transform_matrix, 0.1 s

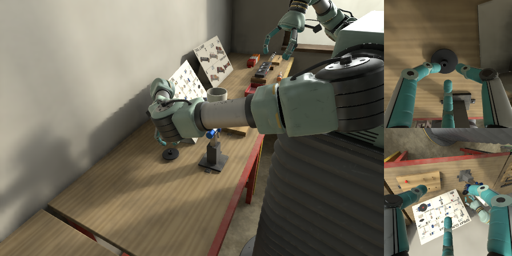R 361 -232 384, 10 37 -92, 25 89 38, 87, tips 0 -52 146, 44 26 147, -44 26 147. L 606 172 76, 0 0 -100, 69 -72 0, 34, tips 0 25 147, 22 -12 147, -21 -12 147. Base. Camera 4 616 644, 59 -57 -57, -72 -69 -6
right matrix: -0.963 0.254 0.095 0.361 0.271 0.888 0.372 -0.232 0.010 0.383 -0.924 0.384; gripper: 0.087; thumb: 0.000 -0.052 0.146; index: 0.044 0.026 0.147; middle: -0.044 0.026 0.147
left matrix: 0.723 0.690 0.001 0.606 0.690 -0.723 0.005 0.172 0.004 -0.002 -1.000 0.076; gripper: 0.034; thumb: 0.000 0.025 0.147; index: 0.022 -0.012 0.147; middle: -0.021 -0.012 0.147
base: 0.000 0.000 0.000

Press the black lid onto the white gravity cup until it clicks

right matrix: -0.963 0.253 0.095 0.361 0.270 0.888 0.372 -0.232 0.010 0.384 -0.923 0.384; index: 0.045 0.026 0.147; middle: -0.045 0.026 0.147
left matrix: 0.723 0.690 0.002 0.603 0.690 -0.723 0.005 0.176 0.004 -0.002 -1.000 0.064; gripper: 0.033; thumb: 0.000 0.026 0.147
